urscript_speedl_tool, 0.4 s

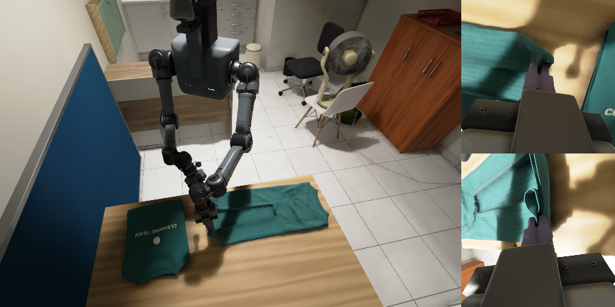R -114 967 593, 52 74 -44, -85 50 -17, 4. L -80 964 412, 19 94 -27, -97 14 -19, 5. Base. Camera 1838, 1 75 67, 100 -1 0

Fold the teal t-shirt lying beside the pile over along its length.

speedl(in_tool([0.008, -0.034, -0.014, -0.02, 0.05, -0.01]), a=5) # right
rq_move(243) # right
speedl(in_tool([0.010, -0.025, -0.028, -0.02, 0.06, -0.01]), a=5) # left
rq_move(242) # left
set_base([0.000, 0.000, 0.000])
